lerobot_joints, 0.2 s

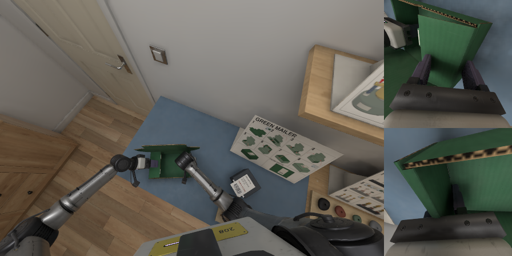R joints -5 -7 -34 92 -15 -98 43, 298 -18 23, -3 -16 -99, 17 97 -16, 20. L joints 19 53 -61 104 85 -49 18, 331 200 89, -10 -63 -77, 13 76 -64, 64. Torso joints 628. Base. Head -12 69. Camera 215 -11 852, 36 -7 -93, -20 -98 0
{"right_j1.pos": -5.1, "right_j2.pos": -6.6, "right_j3.pos": -34.2, "right_j4.pos": 92.1, "right_j5.pos": -15.2, "right_j6.pos": -98.0, "right_j7.pos": 42.9, "right_grip.pos": 22, "left_j1.pos": 19.2, "left_j2.pos": 53.1, "left_j3.pos": -61.2, "left_j4.pos": 103.8, "left_j5.pos": 84.5, "left_j6.pos": -49.4, "left_j7.pos": 17.9, "left_grip.pos": 68, "t1.pos": 628.4, "forward.pos": 0.0, "left.pos": 0.0, "turn_left.pos": 0.0, "pan.pos": -11.5, "tilt.pos": 68.8}

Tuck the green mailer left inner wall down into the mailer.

{"right_j1.pos": -5.3, "right_j2.pos": -6.5, "right_j3.pos": -34.4, "right_j4.pos": 90.8, "right_j5.pos": -15.5, "right_j6.pos": -96.9, "right_j7.pos": 43.4, "right_grip.pos": 20, "left_j1.pos": 19.1, "left_j2.pos": 53.2, "left_j3.pos": -61.2, "left_j4.pos": 103.9, "left_j5.pos": 84.7, "left_j6.pos": -49.4, "left_j7.pos": 17.8, "left_grip.pos": 68, "t1.pos": 627.6, "forward.pos": 0.1, "left.pos": 0.1, "turn_left.pos": 0.0, "pan.pos": -11.6, "tilt.pos": 68.7}
